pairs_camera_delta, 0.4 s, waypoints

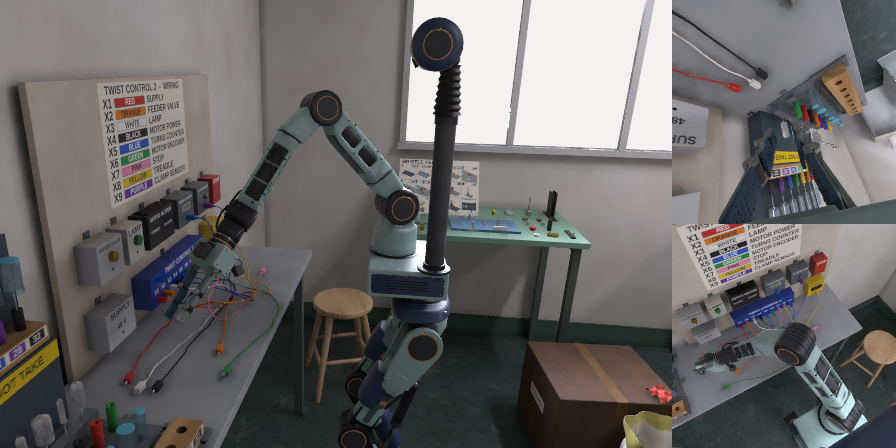R -369 202 1156, -45 80 -40, 81 19 -55, 27. Base. Camera 744, 2 -95 -30

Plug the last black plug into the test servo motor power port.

position x=-48 y=+129 z=+32 rotation rx=-0.4 ry=-11.1 rz=-3.4 | base forward=+0 left=+0 turn_left=+0.0
